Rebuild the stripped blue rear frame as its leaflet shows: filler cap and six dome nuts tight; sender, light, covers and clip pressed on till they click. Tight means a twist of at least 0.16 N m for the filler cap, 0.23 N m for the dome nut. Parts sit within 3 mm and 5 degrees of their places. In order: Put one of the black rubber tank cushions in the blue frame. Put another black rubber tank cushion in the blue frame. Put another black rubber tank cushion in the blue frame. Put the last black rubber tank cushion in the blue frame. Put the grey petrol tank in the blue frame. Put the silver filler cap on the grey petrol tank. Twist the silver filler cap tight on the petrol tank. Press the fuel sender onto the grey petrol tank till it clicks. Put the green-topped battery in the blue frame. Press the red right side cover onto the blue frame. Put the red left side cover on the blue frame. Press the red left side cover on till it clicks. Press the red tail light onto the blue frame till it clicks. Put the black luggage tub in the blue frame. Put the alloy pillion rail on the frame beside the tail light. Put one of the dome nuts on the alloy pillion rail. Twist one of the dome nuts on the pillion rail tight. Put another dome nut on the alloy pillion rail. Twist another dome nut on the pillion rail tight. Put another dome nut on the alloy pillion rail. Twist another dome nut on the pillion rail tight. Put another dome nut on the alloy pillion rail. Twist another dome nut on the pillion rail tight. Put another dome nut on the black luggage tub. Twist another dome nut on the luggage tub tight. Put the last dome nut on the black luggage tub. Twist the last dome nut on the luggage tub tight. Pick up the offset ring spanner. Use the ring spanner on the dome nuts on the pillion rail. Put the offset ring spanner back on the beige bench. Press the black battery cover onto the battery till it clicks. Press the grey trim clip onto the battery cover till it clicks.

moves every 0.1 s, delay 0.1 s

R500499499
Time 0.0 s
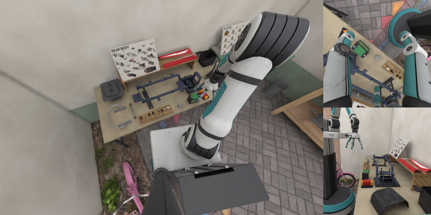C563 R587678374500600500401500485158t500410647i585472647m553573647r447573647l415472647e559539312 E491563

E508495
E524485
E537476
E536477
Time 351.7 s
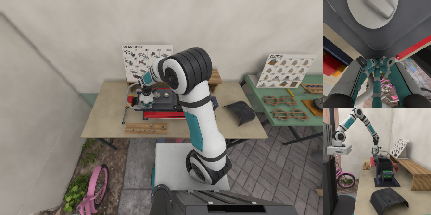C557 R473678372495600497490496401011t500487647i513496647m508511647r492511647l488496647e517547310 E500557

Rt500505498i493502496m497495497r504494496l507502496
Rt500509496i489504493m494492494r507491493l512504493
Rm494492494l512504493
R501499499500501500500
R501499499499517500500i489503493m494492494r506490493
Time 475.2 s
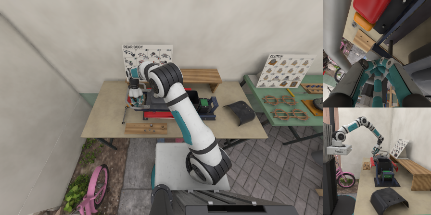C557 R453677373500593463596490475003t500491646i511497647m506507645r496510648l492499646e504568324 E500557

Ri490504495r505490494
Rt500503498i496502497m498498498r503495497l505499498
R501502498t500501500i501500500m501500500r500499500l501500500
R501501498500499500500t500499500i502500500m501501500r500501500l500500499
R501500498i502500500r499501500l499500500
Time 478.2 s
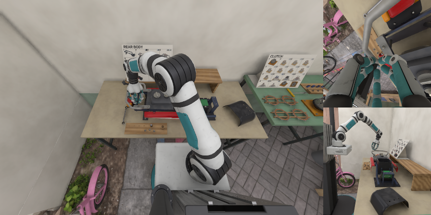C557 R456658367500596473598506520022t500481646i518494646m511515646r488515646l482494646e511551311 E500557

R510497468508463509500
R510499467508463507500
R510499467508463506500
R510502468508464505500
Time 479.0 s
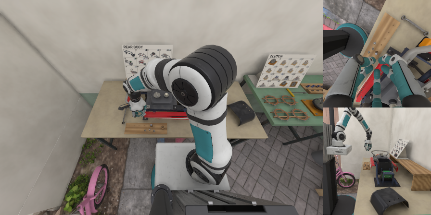C557 R463664344500600494539505592022t500481646i518494646m511515646r488515646l482494646e519537292 E500557

R504556488503487500500
R504560490502489500500l499500500
R503559491502490501500
R503553492502492501500
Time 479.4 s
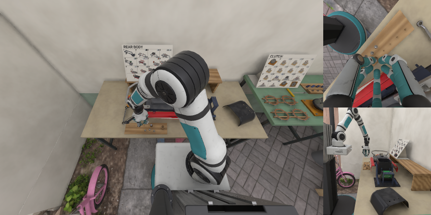C557 R464688339500600498520502598022t500481646i518494646m511515646r488515646l482494646e511543297 E500557

R503546494502494501500
R502535496502496500500
R502525497501498500500
R501517498
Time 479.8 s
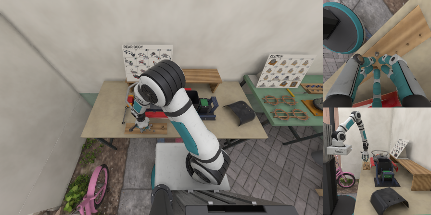C557 R465707337501600500512500599022t500481646i518494646m511515646r488515646l482494646e501553304 E500557

R501512499
hold
R501501499
hold
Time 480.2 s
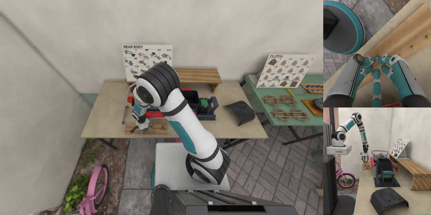C557 R465711337500600500512500599022t500481646i518494646m511515646r488515646l482494646e498557307 E500557

hold
hold
R500505500
R500512500
R501517500
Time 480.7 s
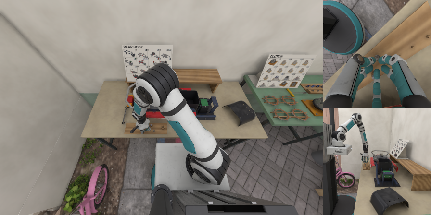C557 R464713337500600500512500599022t500481646i518494646m511515646r488515646l482494646e497557307 E500557

R501518499
R501515499
R501511499
R501505500
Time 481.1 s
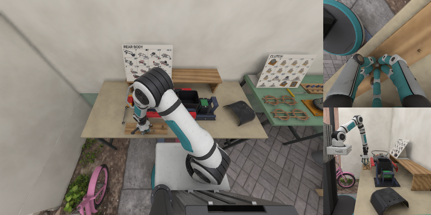C557 R465720337500600500512500599022t500481646i518494646m511515646r488515646l482494646e494563310 E500557

hold
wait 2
Rt500503500i497501500m499498500r502498500l503501500
Rt500505500i496501500m498497500r503497500l505501500
Ri496501500m498497500r503497500
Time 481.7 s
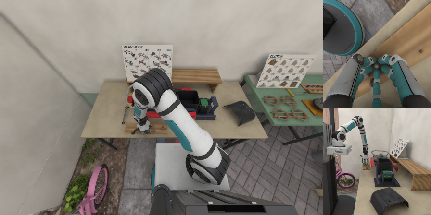C557 R465721337500600500512500599020t500482646i517495646m510514646r489514647l483495647e494564311 E500557

Rt500505500i496501500m498496500r503496500l505501500
Rt500505500i496502500m498496500r503496500l505502500
Rt500505500i496502500m497496500r503496500l505502500
Rt500499500i495502500m499500500r500500499l501500500
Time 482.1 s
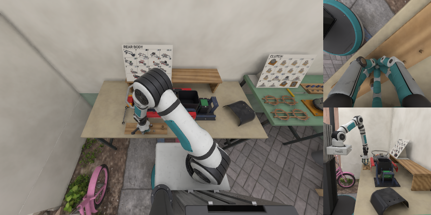C557 R465721337500600500512500599011t500487647i513496647m508511647r492511647l487496647e494564311 E500557

Rt500504497i495501497m497496497r503495496l506502496
Rt500508495i490503493m494491493r507490493l511504493
Rt500512494i486504490m491487491r510486491l516505490
Rt500511494i486505491m491488491r510486491l516505490
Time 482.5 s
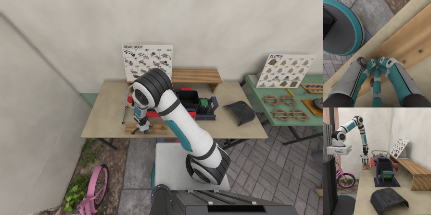C557 R465721337500600500512500599009t500488646i511496646m508510646r493511646l488496647e494564311 E500557

hold
Rr509486490l515506490
Rt500507497i492503495m493493495r506490494l510505494
hold
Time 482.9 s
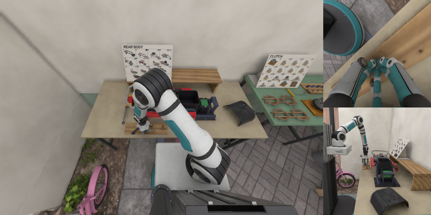C557 R465721337500600500512500599008t500489646i511496646m508509646r493511647l489496647e494564311 E500557

R501491500t500507496r506489493
R500476501
R500460503
R500448505501499500500
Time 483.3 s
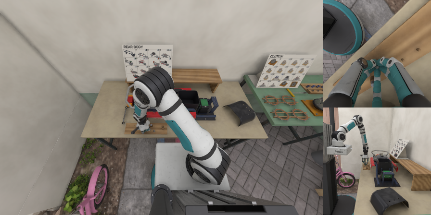C557 R465717338500600500512500599008t500489647i511496646m508510646r493511647l489496647e496561309 E500557

R500440508i490504494m492492493r507488492l512505492
R499436511501500500500t500509495i489505493m491490493r508487491l513505492
R499436512501500500500t500510494i487505492m490489492r509486490l515506491
R499435512
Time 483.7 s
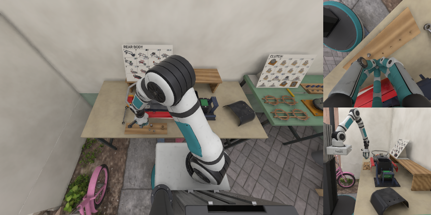C557 R464693341500600502511498599008t500489646i511496646m508510646r493510647l489496647e507546300 E500557

R498438515501499499500m490489491l515506490
R498444519501499499500
R496456528502498500500
R494469540503498500500
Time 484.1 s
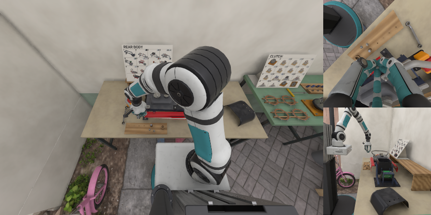C557 R463667348500600504510497599008t500489646i511496646m508509646r493511647l489496647e518538292 E500557

R492482550504498499500l514507490
R492493558505498499500
R491500562506497500500
R491503564506497500500
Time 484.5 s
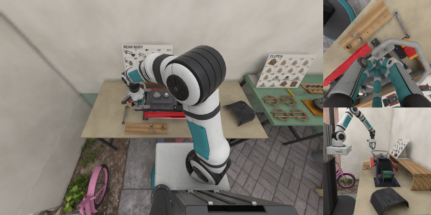C557 R460658369500600509507491599008t500489646i511496646m508509646r493511647l489496646e516541298 E500557

R491505563506497500500
R491507562506497500500
R493509557506497500500
R494511548505498500500
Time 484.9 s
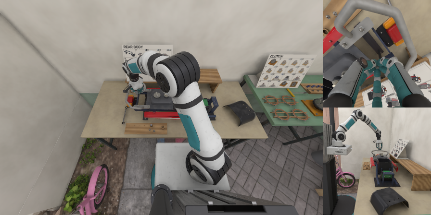C557 R455661399500599517502483599008t500489646i511496646m508509646r493511647l489496646e509556316 E500557

R496512535504498500500m489490491r508485490l514508491
R497512522
R499512511
R500510504
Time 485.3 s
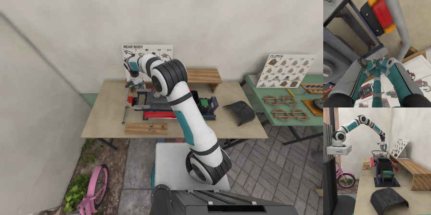C557 R454666413500598520499480598008t500489646i511497646m507510646r492510647l489496647e506565322 E500557

R501507501
hold
R501499499501500500500
hold
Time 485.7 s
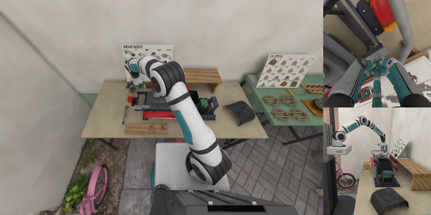C557 R454669414500598521499479598008t500489646i510497646m507510646r492510647l489496647e506566323 E500557

hold
R501499499
hold
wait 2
R501508501i489505493r509485489l515508490
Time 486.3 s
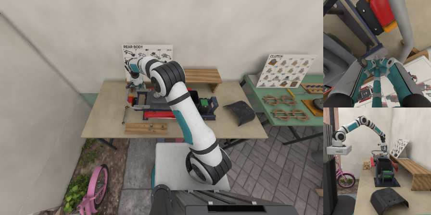C557 R454669414500598521499479598008t500489646i510497646m507510646r492510647l489496647e506566323 E500557

R501517503
R501518503
R501511502
hold
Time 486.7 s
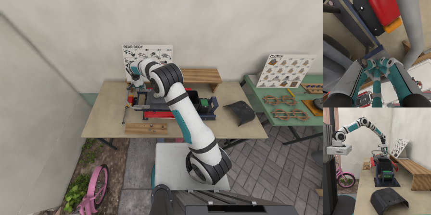C557 R454675415501598521499479598008t500489646i511497646m507510646r492510647l489496647e505569325 E500557

R501500499
hold
hold
R500500499
R500502499
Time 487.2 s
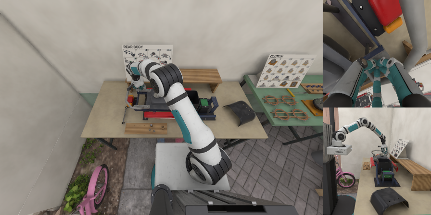C557 R454676415500598521499479598008t500489646i511497646m507510646r492510647l489496647e505570326 E500557

R500503499
R501503499
R501502499
R501502499
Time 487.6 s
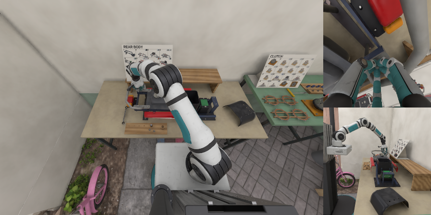C557 R453677416500598521499479598008t500489646i511497646m507510646r492510647l489496647e504571326 E500557

hold
Rt499507496i490504494r511484488l514509490
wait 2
R501500498501501500500t500504498i495502497m494494495r506492494l507505495
Rt500501500i499500500m500499500r500499500l500500501
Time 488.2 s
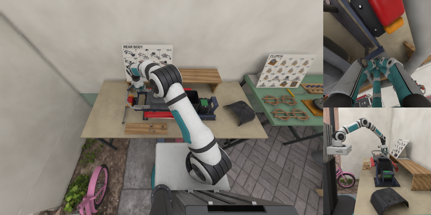C557 R453678416501598521499479598008t500490645i510497645m507510646r491511647l489497646e504571326 E500557

R500499499501501501500t500499500i501500500m500501500r499500500l499500500
hold
R501499499t500498500i501499500m500500499r500499499l500500499
R501499499502500500500t500498500i502499500m501500499r500500499l500499499
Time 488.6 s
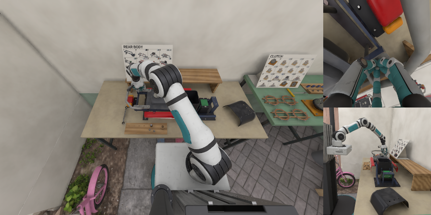C557 R453678416500597522501478597012t500489646i511497645m508512647r489513648l487496647e504571326 E500557

R501498499505499500500t500496500i503499500m502503500r499502499l497499500
R501498499508499500500i503499500m502503500l497499500
R502497499510499500500m501501500r499502499
R502497499510499500500t500499500r500500499
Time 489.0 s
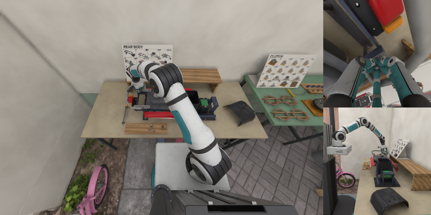C557 R453678416500595530500470595018t500485646i514496645m510514646r489515647l485495647e504567323 E500557

R501497499507499500500t500498501i502499501r501499500
hold
hold
Rt500499500m501500500
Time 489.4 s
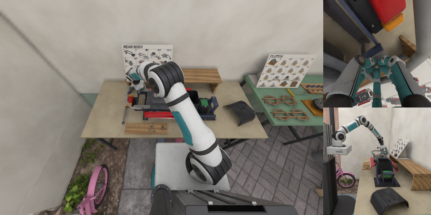C557 R453677416500593538499462593018t500484646i515495646m510514646r489514647l484495647e504565322 E500557

R501499499t500501500i499500500m500499500r502499500l502501500
Rt500505500i496501500m498497500r504496500l505502500
hold
Rt500499500i495501500m497497500r503495499
Ri495501500m497496500r503495499l501500499
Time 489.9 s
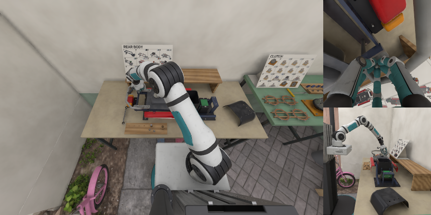C557 R453677416500593538499462593012t500486647i513496647m509512646r492512647l486496648e504565322 E500557

Rt500499500i495502500r500499499
Ri500501499m497496500
Rm497495500
Rt500502499i496502498m499498498r502498498l503501498
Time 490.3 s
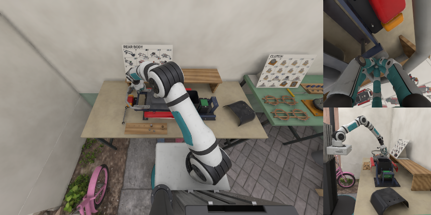C557 R453677416500593538499462593011t500484647i511496647m506509648r492511647l485495648e504565322 E500557

Rt500506497i490504496m496494495r506493496l509503495
Rt500509495i485506492m492489491r509489493l514505492
Rt500510494i482506489m490487490r510487491l517506490
R501499499500504501500m491487490
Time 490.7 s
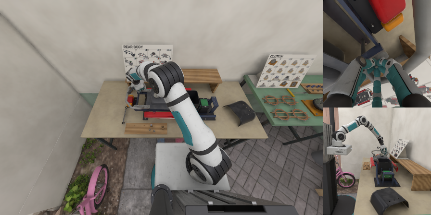C557 R453677416500593538499462593007t500487646i510496647m506508647r494509646l487496647e504565322 E500557

R502499500500521508500
R502499500500539516500t500508496r508487491
R502499500500548520500i484507489r507486491
R501499500500550521500m490489491l516504491
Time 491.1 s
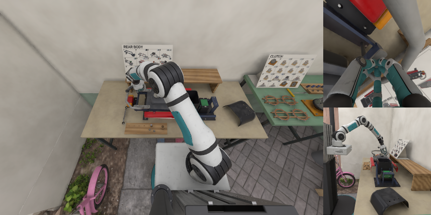C557 R453677416501593538530464588005t500488645i509495647m506507646r495509646l487496647e504566322 E500557

R501500500500550521500
R500500500501550520500i483510488m489490491r504487492l517501490
R500501500501550520500
R500502500501550521500m488491491r501487493l519499489
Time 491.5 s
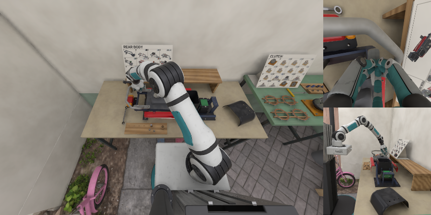C557 R454677417501593537589482542004t500488646i509495647m507506646r497508645l485498647e504566322 E500557

R500502500501550521500
R500502500501546520500t500505497i485510490r501485493
R499502500500529513500i485511489m488493492
R499503501500511505500t500504497i487511490m491491492r500486493l513500493
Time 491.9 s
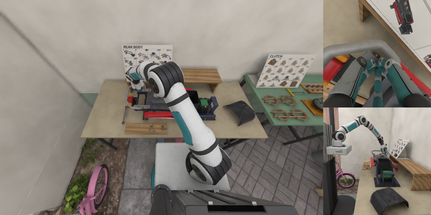C557 R454676417501593538595510472004t500489645i508495647m507506646r496509645l489496645e504565322 E500557

Rt500501499i492504495m495495496r500493497l505503497
R499504501i493501496m498496498l504504498
R501500500500500500500i492502496m497495497
Rr504495497
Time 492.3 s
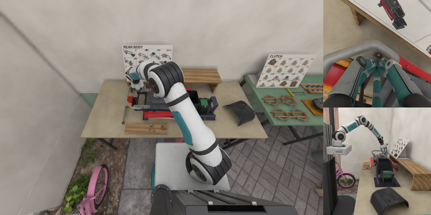C557 R453676417501593537592514462004t500489645i509497647m505507646r494508645l490496645e504565322 E500557

Ri491503495
hold
R501499499500500500500
hold
Ri492503495m496494496r506496497
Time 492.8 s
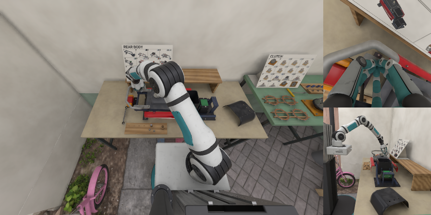C557 R454676416501593537591514461004t500489645i509497647m505507646r493507645l490497645e504565322 E500557

R501499499l504502497
R501499499500500500500r507496497
Rl503502497
R501499499i492503495r507496497
hold
Ri493503495
R501500500t500501499i494503495m497495496r506497497l502503498
R500503501501498500500t500498500i500501497m500500498r503501498l498501499
R499504501t500495501i507499499m504505500r499506500l493500501
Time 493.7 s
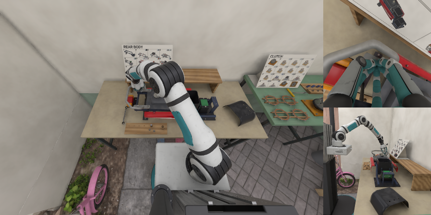C557 R454676416501593537591514462004t500488645i510496647m506507646r494507646l489495645e504565322 E500557

R499503501501498500500t500494502i509498500m505507501r497507501l492499502
R500501501i507499501r496508503
R501500501r495508504
R501498500500490497500r497504502l499500501
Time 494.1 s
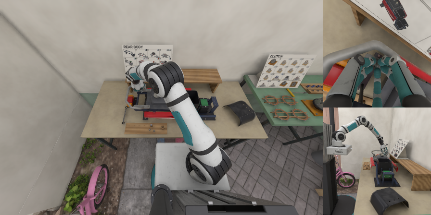C557 R453676416501593538592514464018t500482647i515496645m510514646r491514646l481495646e504565322 E500557

R502498500500472489500i504498502r499500500
R501498501500457483500i504496503l501500500
R500499500500452480500i505496503
R501499500500451480500i505496503
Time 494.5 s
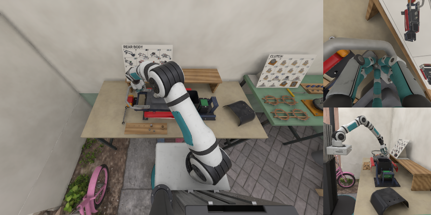C557 R453676416500592538598493516021t500482647i517494647m511515647r489515647l481494647e504565322 E500557

R501499499500451480500l501500500
R501498499500451480500i499500500
R500498500500451480500i498502499l502500500
R501499500500452481500
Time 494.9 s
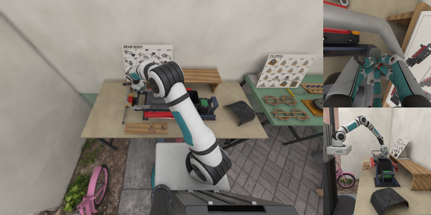C557 R453676416501592538565471570019t500482647i519493648m508513645r489515647l482494647e504565322 E500557

R501499500500452481500m504502502l501500500
R501499500500452480500m504503502
R501499499500452480500m503503502
R501499499500452480500m501501501
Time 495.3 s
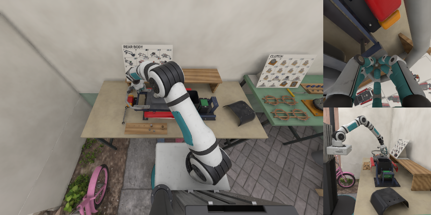C557 R454677416500592538485462591021t500482647i518494647m511515647r489514647l483494647e504565321 E500557

R501498499500451480500m499500500
R500499500500451480500m499499499
R500499500500452480500
R501499500500452480500r499505502
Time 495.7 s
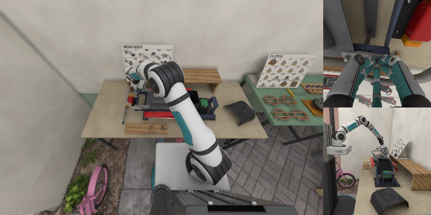C557 R453676416500592538420477556018t500482647i518494647m511515647r491512646l483494647e504565322 E500557

R501499500500452480500
R501499499500452480500r499502501
R501498498500452480500r499500500
R501498499500451481500r500499499
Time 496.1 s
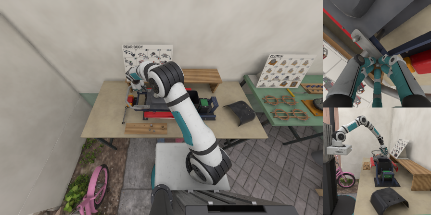C557 R454676416501592538400501498021t500482647i518494647m511514647r489516647l485494646e504565322 E500557

R501499500499451480500l497501501
R501499500500452480500l496501501
R500499500500452481500l495501501
R501499499500452481500l495500501
